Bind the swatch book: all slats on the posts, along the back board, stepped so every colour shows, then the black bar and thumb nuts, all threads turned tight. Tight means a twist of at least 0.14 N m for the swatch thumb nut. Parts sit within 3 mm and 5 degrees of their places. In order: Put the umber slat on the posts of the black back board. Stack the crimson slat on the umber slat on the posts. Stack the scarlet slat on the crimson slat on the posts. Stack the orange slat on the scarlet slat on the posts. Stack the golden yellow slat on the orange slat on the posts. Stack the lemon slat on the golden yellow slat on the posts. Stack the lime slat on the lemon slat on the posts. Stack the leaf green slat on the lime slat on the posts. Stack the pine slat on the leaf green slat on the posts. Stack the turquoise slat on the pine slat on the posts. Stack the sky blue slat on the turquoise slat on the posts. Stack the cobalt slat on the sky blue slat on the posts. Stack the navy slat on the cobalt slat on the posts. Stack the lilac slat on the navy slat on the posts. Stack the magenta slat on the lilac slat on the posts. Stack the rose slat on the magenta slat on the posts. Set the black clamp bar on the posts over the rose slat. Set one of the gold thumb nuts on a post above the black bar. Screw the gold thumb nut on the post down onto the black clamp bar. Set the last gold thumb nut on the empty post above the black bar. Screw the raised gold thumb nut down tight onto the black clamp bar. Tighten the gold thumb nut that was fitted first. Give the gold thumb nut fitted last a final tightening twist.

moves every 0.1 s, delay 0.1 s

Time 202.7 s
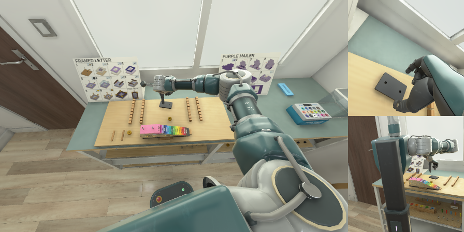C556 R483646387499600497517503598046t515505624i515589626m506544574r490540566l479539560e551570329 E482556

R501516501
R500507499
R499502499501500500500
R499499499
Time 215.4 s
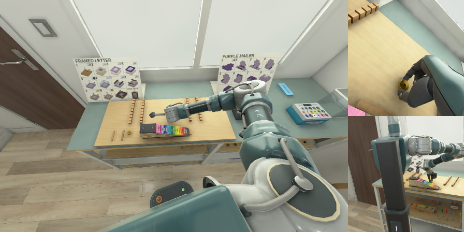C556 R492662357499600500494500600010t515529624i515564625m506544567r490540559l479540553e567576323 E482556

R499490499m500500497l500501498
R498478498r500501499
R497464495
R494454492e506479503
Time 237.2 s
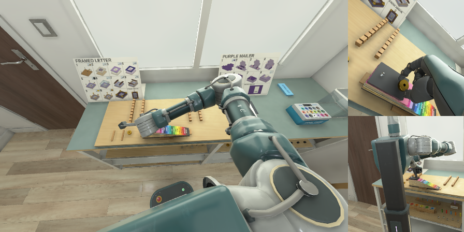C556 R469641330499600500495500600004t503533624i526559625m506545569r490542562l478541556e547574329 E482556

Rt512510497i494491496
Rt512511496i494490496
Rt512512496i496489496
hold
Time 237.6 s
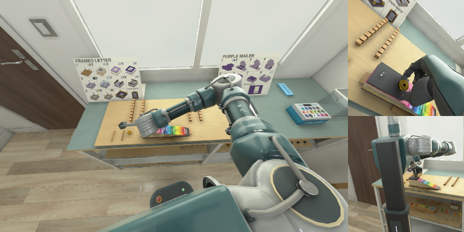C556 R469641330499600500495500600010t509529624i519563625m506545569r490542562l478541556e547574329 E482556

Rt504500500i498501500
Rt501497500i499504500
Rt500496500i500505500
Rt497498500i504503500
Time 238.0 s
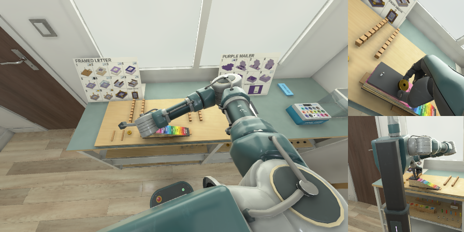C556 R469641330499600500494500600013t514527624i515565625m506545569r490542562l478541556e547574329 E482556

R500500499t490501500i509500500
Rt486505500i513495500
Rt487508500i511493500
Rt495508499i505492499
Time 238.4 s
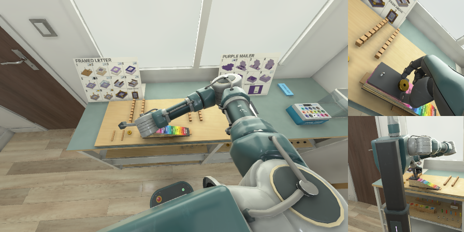C556 R469641330499600500495500600014t504526624i525566625m506545569r490542562l478541556e547574329 E482556

Rt504510499i498490498
Rt510512498i494488497
Rt511508500i494491498
hold
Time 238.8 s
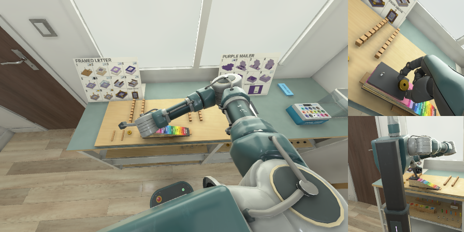C556 R469641330499600500495500600001t501535624i529558624m506545569r490542562l478541556e547574329 E482556

Rt510507499i495492497
Rt511508498i495492496
Rt512508497i494492496
Rt512509497i493491496
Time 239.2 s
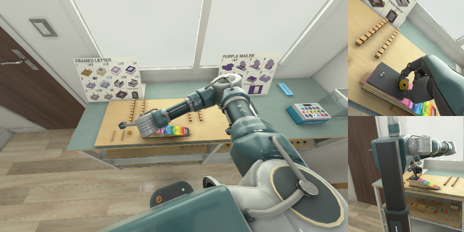C556 R469641330499600500495500600004t503533624i526559625m506545569r490542562l478541556e547574329 E482556

Rt512510496
Rt511512496i495489496
Rt510513496i497489496
Rt504500500i497501500
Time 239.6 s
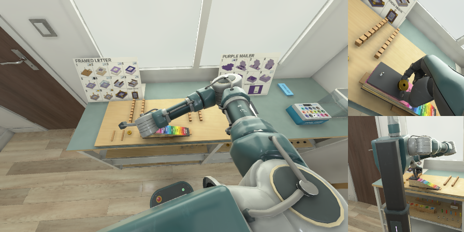C556 R469641330499600500495500600010t510529624i518563625m506545569r490542562l478541556e547574329 E482556

Rt502498500i499503500
Rt501496500i500505500
Rt499497500i502503500
Rt493499500i507501500
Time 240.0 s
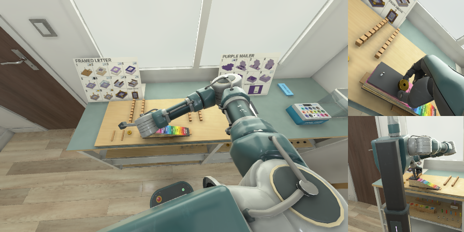C556 R469641330499600500494500600015t514526624i515567625m506545569r490542562l478541556e547574329 E482556

Rt488504500i512496500
Rt486507500i513493500
Rt492508500i508493500
Rt500509499i500492498
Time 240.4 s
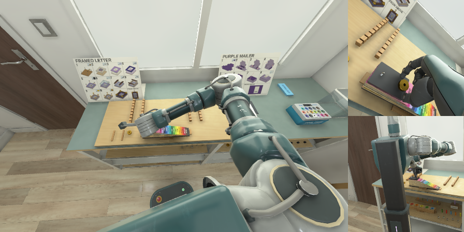C556 R469641330499600500495500600012t502528624i528564625m506545569r490542562l478541556e547574329 E482556

Rt507512499i494489497
Rt510512498i493488496
Rt510507500i495491498
Rt510507499i495492497
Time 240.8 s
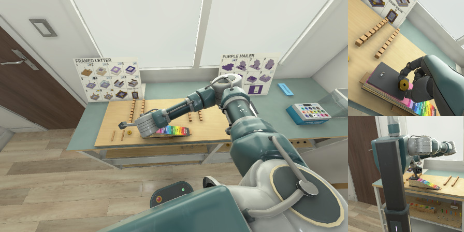C556 R469641330499600500495500600001t501535624i528558625m506545569r490542562l478541556e547574329 E482556

Rt511507499
Rt511508498i494492496
Rt512509497i494491496
Rt512510496i494491496
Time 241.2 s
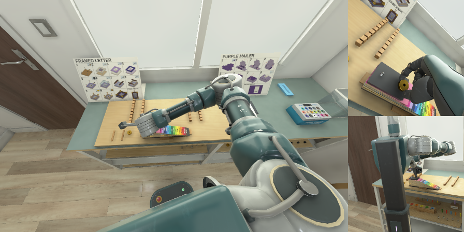C556 R469641330499600500495500600005t504532624i525560625m506545569r490542562l478541556e547574329 E482556

Rt511511496i495490496
Rt510513496i496489496
Rt509514496
Rt503499500i498502500
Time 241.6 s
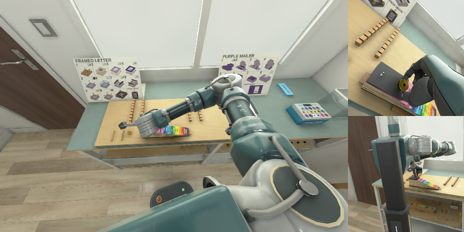C556 R469641330499600500495500600010t512529624i517563625m506545569r490542562l478541556e547574329 E482556

Rt501496499i500505500
Ri501505500
Rt496498500i505502500
Rt489502500i510498500
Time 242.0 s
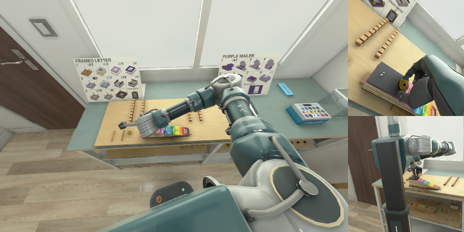C556 R469641330499600500494500600016t514525623i516567625m506545569r490542562l478541556e547574329 E482556

Rt486506500i513494500
Rt488508500i511493500
Rt497508500i504492499
Rt505511500i497490498
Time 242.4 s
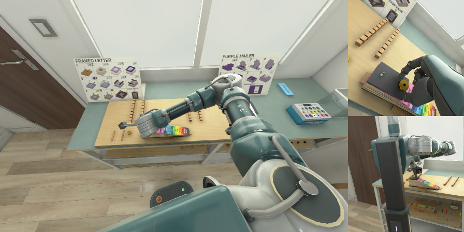C556 R469641330499600500495500600009t500530624i530563625m506545569r490542562l478541556e547574329 E482556

Rt510512499i493488497
Rt511508499
Rt510507499i494492497
Rt511507499
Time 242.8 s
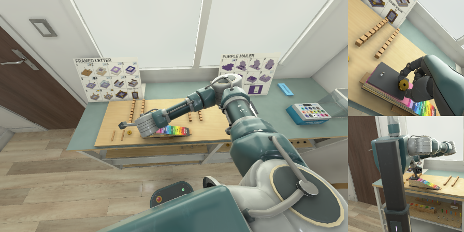C556 R469641330499600500495500600001t502535624i528558625m506545569r490542562l478541556e547574329 E482556

Rt511508498i494492496
Rt511509497i494492496
Rt512510497i494491496
Rt512511496i495490496
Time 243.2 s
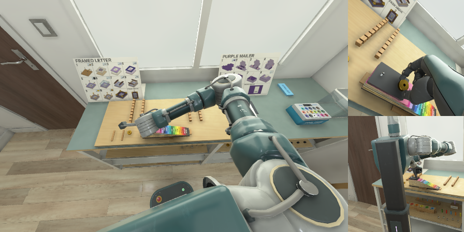C556 R469641330499600500495500600007t505531624i523561625m506545569r490542562l478541556e547574329 E482556

Rt511512496i496489496
hold
Rt503500500i497501500
Rt502498500i499504500
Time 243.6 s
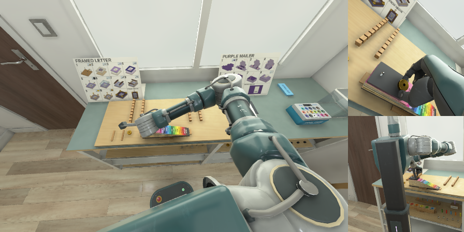C556 R469641330499600500495500600011t513528624i516563625m506545569r490542562l478541556e547574329 E482556

Rt501496500i499505500
Rt498498500i503503500
R499500499t491500500i508500500
Rt487504500i513496500
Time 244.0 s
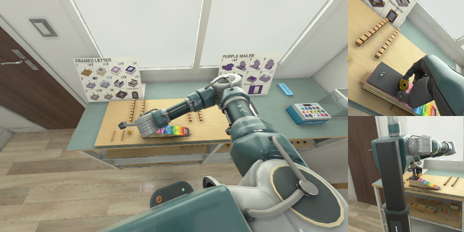C556 R469641330499600500495500600017t514525624i516568625m506545569r490542562l478541556e547574329 E482556

Rt487507500i513493500
Rt493508499i507492499
Rt502510499i499491498
Rt508512498i493489497
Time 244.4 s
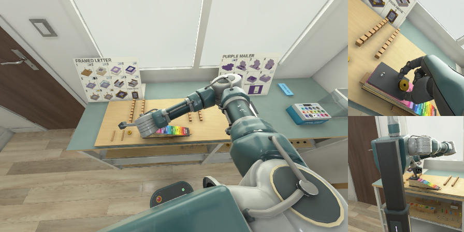C556 R469641330499600500495500600007t499531624i531561625m506545569r490542562l478541556e547574329 E482556

Rt510512499i493489497
Rt510507500i495492498
Rt511507499
Rt512507498i495492496
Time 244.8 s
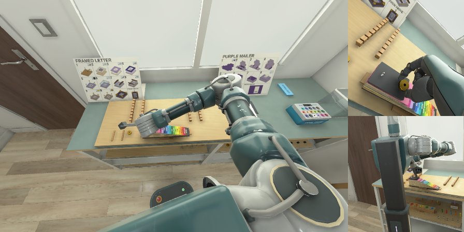C556 R469641330499600500495500600002t501535624i527558625m506545569r490542562l478541556e547574329 E482556

Rt512508497i494492496
Rt512509497i494492496
Rt511511497i494491496
Rt511512496i495490496
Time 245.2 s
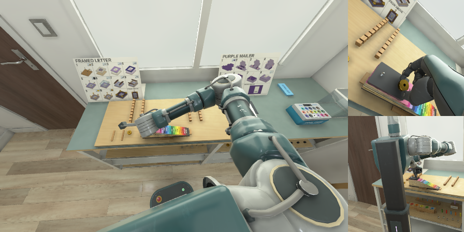C556 R469641330499600500495500600008t507530624i523561625m506545569r490542562l478541556e547574329 E482556

Rt510513496i496489496
hold
Rt502499500i498502500
Rt501496499i500505500
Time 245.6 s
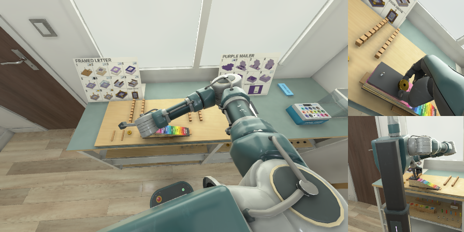C556 R469641330499600500495500600011t514528624i516563625m506545569r490542562l478541556e547574329 E482556

Rt499496499i501505500
Rt494499500i506502500
Rt488503500i511498500
Rt486507500i513494500
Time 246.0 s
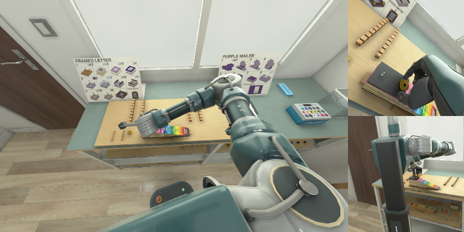C556 R469641330499600500495500600017t512524624i518568625m506545569r490542562l478541556e547574329 E482556

Rt490508500i509492500
Rt498509500i502492499
Rt507511500i496489498
Rt510512499i493488497
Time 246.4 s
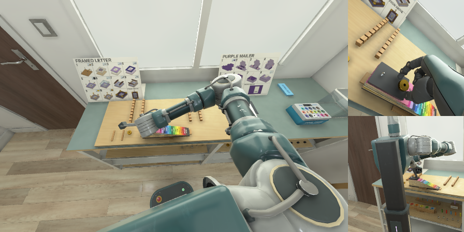C556 R469641330499600500495500600004t499533624i530560625m506545569r490542562l478541556e547574329 E482556

Rt511507499i495492497
Rt511507499i495492497
Rt511507499
Rt511508498i494492496
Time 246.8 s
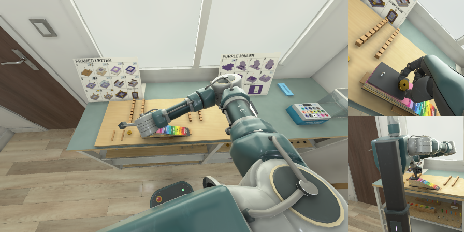C556 R469641330499600500495500600003t502534624i527558625m506545569r490542562l478541556e547574329 E482556

Rt512509497i494492496
Rt512510497i494491496
Rt512511496i495490496
Rt511512496i496489496
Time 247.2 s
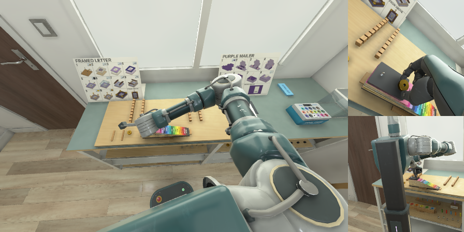C556 R469641330499600500495500600008t507530624i522562625m506545569r490542562l478541556e547574329 E482556

hold
Rt503500500i498501500
Rt502497499i499505500
Rt501496500i499505500
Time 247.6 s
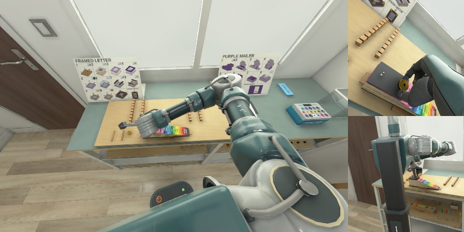C556 R469641330499600500495500600011t513528624i516564625m506545569r490542562l478541556e547574329 E482556

Rt496498500i503503500
R500500499t490501500i509499500
Rt486505500i513495500
Rt488507500i512493500
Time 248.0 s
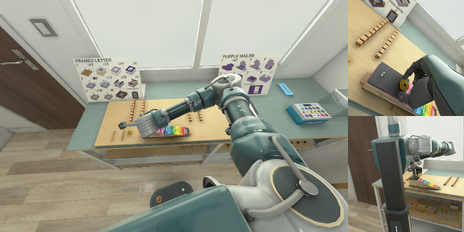C556 R469641330499600500495500600016t510525624i520568625m506545569r490542562l478541556e547574329 E482556

Rt495508500i505492500
Rt503510499i498490498
Rt509512499i493488497
Rt511508499
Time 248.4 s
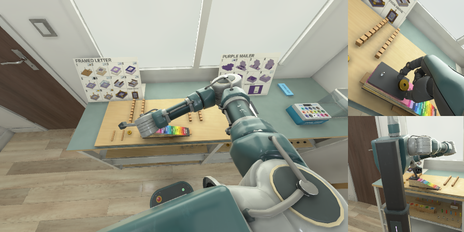C556 R469641330499600500495500600002t500534624i530558625m506545569r490542562l478541556e547574329 E482556

hold
Rt511507499i495492497
Rt510508498i494492496
Rt511509497
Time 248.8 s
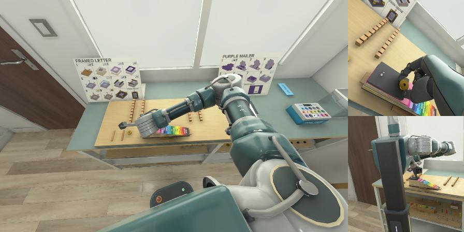C556 R469641330499600500495500600004t503533624i527559626m506545569r490542562l478541556e547574329 E482556

Rt511510497i494491496
Rt511511497i494490496
Rt511512496
Ri497489496
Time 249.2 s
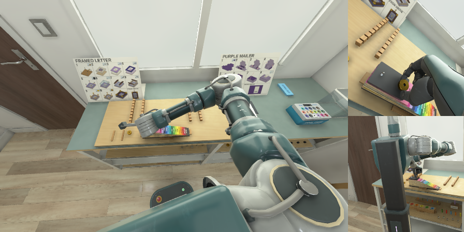C556 R469641330499600500495500600009t509530624i520563625m506545569r490542562l478541556e547574329 E482556

Rt503500499i497501499
Rt501498500i498503500
Rt501496500i500505500
Rt499497500i502503500
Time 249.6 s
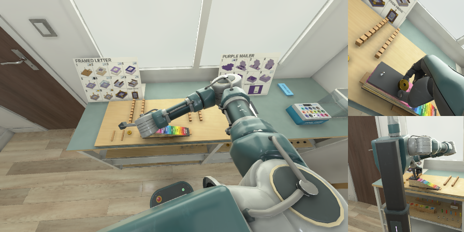C556 R469641330499600500494500600013t514527624i515565625m506545569r490542562l478541556e547574329 E482556

Rt493499500i507501500
Rt487503500i512496500
Rt486507500i513493500
Rt492508499i508493499
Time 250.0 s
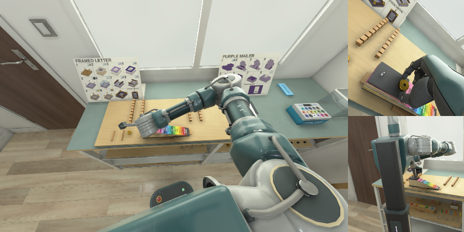C556 R469641330499600500495500600016t507525624i523567625m506545569r490542562l478541556e547574329 E482556

Rt500510499i500492499
Rt508512499i495489498
Rt510512499i493488497
Rt511507499i495491497
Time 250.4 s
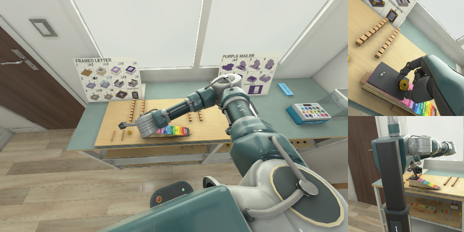C556 R469641330499600500495500600002t500535624i529558625m506545569r490542562l478541556e547574329 E482556

Ri495492497
Rt511507498i494492496
Rt512508498
Ri494491496
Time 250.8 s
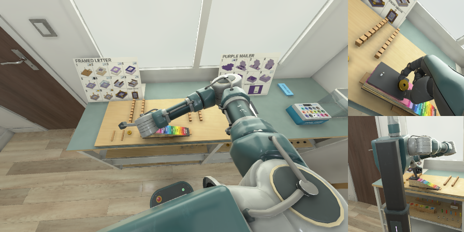C556 R469641330499600500495500600004t503533624i526560625m506545569r490542562l478541556e547574329 E482556

Rt511510497i494490496
Rt511511496
Rt510512496i496489496
Rt509513496
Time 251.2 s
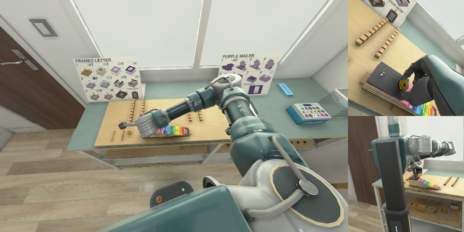C556 R469641330499600500495500600009t510529624i519563625m506545569r490542562l478541556e547574329 E482556

Rt503499500i498502500
Rt501496500i499505500
Rt500496500i500505500
Rt496498500i505502500
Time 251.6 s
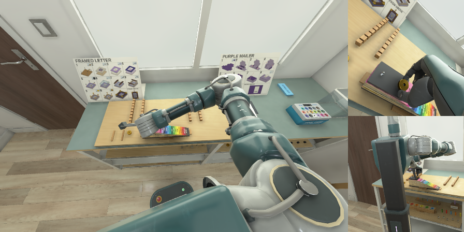C556 R469641330499600500494500600013t514527624i515566625m506545569r490542562l478541556e547574329 E482556

Rt489502500i510498500
Rt486506500i514494500
Rt488507500i511493500
Rt497508499i504492499
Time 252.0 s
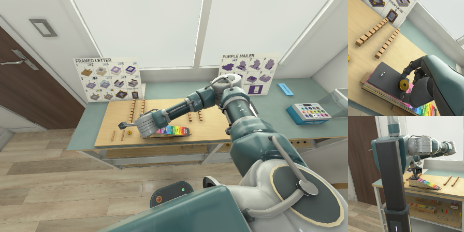C556 R469641330499600500495500600013t504527624i526566625m506545569r490542562l478541556e547574329 E482556

Rt505511499i496490498
Rt510512498i493488496
Rt511508499i494491497
hold
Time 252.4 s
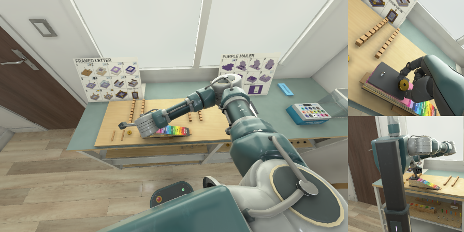C556 R469641330499600500495500600001t501535624i529558625m506545569r490542562l478541556e547574329 E482556

Rt511507499i495492497
Rt511508498i494491496
Rt511509497i493491496
Rt512510497i494491496
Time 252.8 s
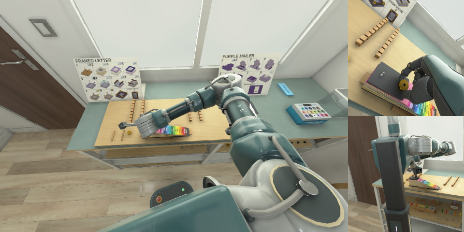C556 R469641330499600500495500600005t504532624i526560625m506545569r490542562l478541556e547574329 E482556

Rt511511497i495490496
Rt510512496i496489496
Rt509513496
Rt503500500i497501500
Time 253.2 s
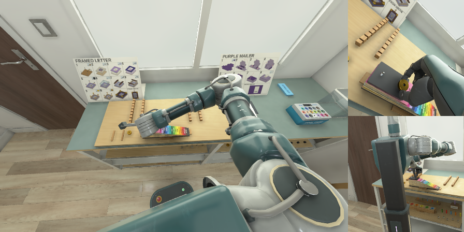C556 R469641330499600500495500600010t512529624i518563625m506545569r490542562l478541556e547574329 E482556

Rt501497500i498504500
Rt500496500i499505500
Rt498497499i503503499
Rt492500500i509500500
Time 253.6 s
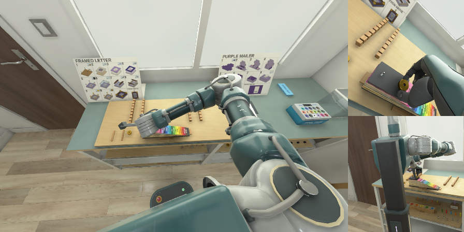C556 R469641330499600500494500600015t514526624i515567625m506545569r490542562l478541556e547574329 E482556

Rt487504500i513496500
Rt486508500i512493500
Rt493508500i506492500
Rt502510499i499491499
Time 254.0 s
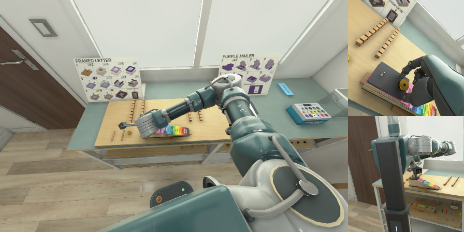C556 R469641330499600500495500600011t501528624i529564625m506545569r490542562l478541556e547574329 E482556

Rt509512498i494488497
Rt510512498i494488496
Rt511507499i495491497
Ri494492497
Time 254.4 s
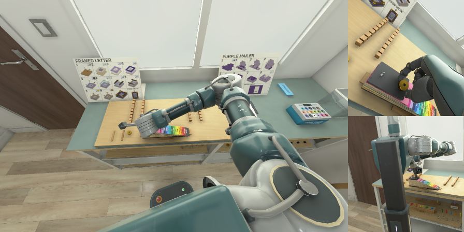C556 R469641330499600500495500600001t501535624i529558625m506545569r490542562l478541556e547574329 E482556

Rt511507499
Rt512508498i494491496
Rt513509497i494491496
Rt513510497i494490496
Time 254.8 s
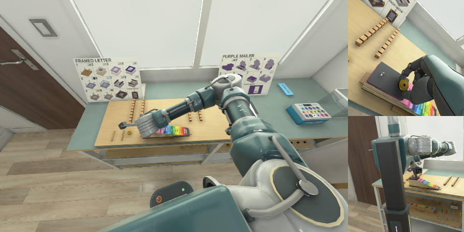C556 R469641330499600500495500600006t505532624i524561625m506545569r490542562l478541556e547574329 E482556

Rt512511497i495489496
Rt510513496i496489496
hold
Rt502498499i498502499
